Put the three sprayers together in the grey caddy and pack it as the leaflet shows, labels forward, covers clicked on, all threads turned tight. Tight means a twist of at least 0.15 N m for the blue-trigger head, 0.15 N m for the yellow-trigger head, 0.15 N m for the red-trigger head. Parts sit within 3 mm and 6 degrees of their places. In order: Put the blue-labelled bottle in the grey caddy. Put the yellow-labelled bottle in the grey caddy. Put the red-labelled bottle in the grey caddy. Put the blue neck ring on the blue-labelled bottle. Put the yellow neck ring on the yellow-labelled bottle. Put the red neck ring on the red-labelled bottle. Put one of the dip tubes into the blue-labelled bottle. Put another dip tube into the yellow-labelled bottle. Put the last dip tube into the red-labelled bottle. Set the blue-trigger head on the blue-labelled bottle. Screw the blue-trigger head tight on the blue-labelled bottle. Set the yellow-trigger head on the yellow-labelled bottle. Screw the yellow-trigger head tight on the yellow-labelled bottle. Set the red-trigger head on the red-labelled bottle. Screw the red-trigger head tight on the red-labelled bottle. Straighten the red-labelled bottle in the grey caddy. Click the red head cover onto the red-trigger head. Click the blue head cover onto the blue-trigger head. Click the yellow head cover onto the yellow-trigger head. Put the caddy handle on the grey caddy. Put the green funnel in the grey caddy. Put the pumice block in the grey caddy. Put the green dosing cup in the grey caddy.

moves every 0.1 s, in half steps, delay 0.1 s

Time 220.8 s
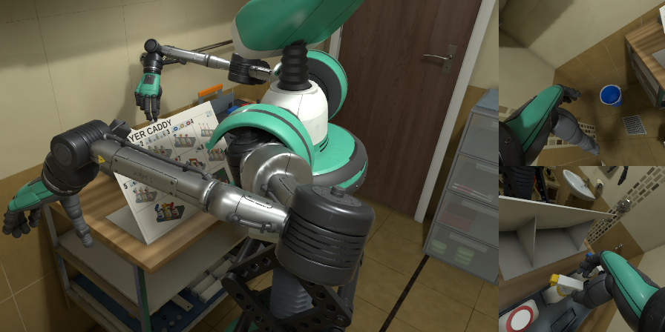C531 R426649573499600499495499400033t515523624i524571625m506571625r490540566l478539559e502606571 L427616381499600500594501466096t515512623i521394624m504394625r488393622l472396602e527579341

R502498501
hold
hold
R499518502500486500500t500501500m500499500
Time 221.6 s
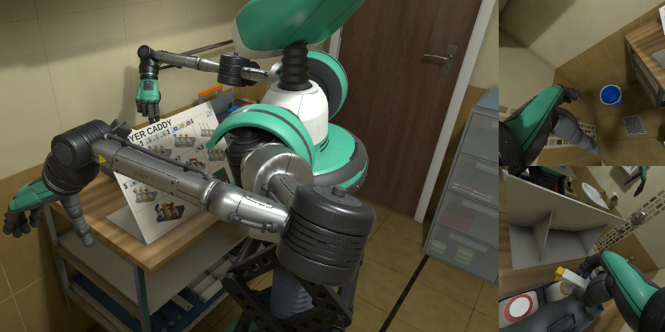C531 R426655573500600500513500401025t515527624i524567625m506566625r490540566l478539559e493605563 L427616382499600500594501466096t515512623i521394624m504394625r488393622l472396602e527579341

Rt500504500i500496500m500495500
R502504501t500504500i500496500m500495500
R502506501500504500500t500501500i500496500m500500499
R500508500503526499500t500499500i500496500m500501500
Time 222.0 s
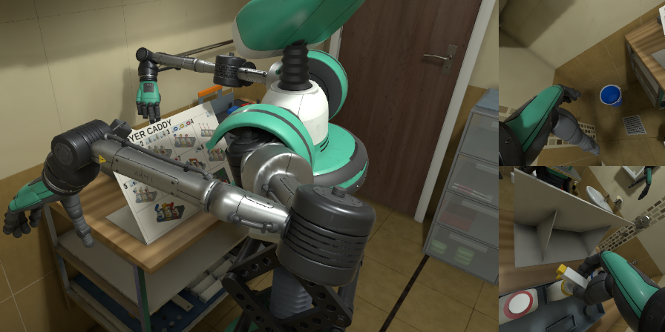C531 R426656573500600500516500401018t515530625i524563625m506562626r490540566l478539559e490605560 L427616381499600500594501466096t515512623i521394624m504394625r488393622l472396602e527579341

R499506502503548499500t500507498i499498499m500496499r500500499e572522569
R503502504500562500500t502522493i498493497m499489496r500500497l501500498
R504500502499576502500t504534486i497487495m499482492
R503500499499582502500t505535484i498485494m499480490r500500497l501500497
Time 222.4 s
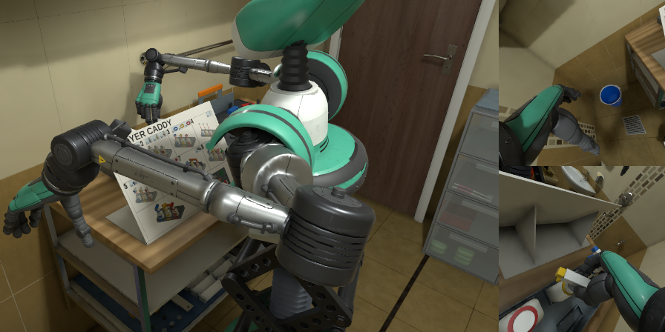C531 R426657573501600501482501402015t514532624i523561625m506563626r490540565l479540558e502609571 L427616382499600500594501465096t515512623i521394624m504394625r488393622l472396602e527579341

R501498498499556502500r500500497
Rt509534484i498488495m497479489l501500498
Rt511534484m495478489r500500497l500500498
Rl500500498
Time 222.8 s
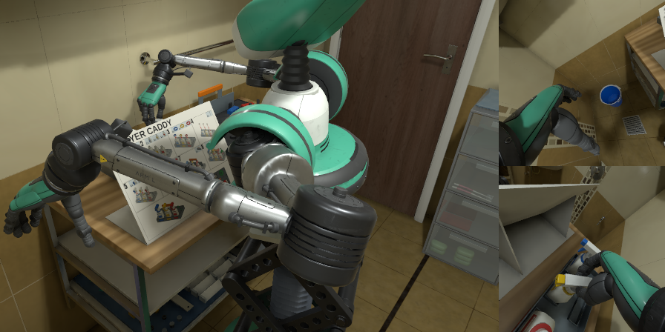C531 R426657573500600500452500412014t509533623i523558624m506564626r490540561l479540555e516611578 L427616382499600500594501466096t515512623i521394624m504394625r488393622l472396602e527579341

hold
Rt515535484i499489496r500501497l500501498
hold
hold
